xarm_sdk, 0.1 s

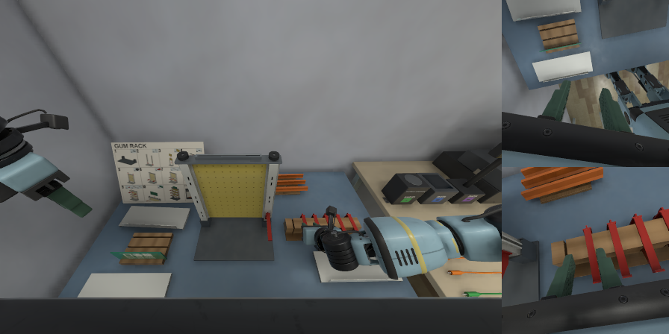R 425 -222 114, 68 2 -73, 1 -100 -1, 32. L 304 341 433, 1 -8 -100, -40 -91 7, 43. Base. Head 0 43. Camera 121 -1 708, 73 0 -69, 0 -100 0
right.set_servo_cartesian([424.7, -221.8, 113.8, -179.2, -43.1, 0.3])
right.set_gripper_position(246)
left.set_servo_cartesian([304.4, 340.6, 432.8, 175.9, -2.6, -23.4])
left.set_gripper_position(331)
base.move(0.0, 0.0, 0.0)
head.move(-0.1, 43.5)

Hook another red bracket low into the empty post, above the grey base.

right.set_servo_cartesian([425.7, -228.8, 107.8, -179.5, -43.2, 0.5])
left.set_servo_cartesian([304.5, 341.1, 433.1, 175.9, -2.7, -23.4])
base.move(0.0, -0.1, 0.0)
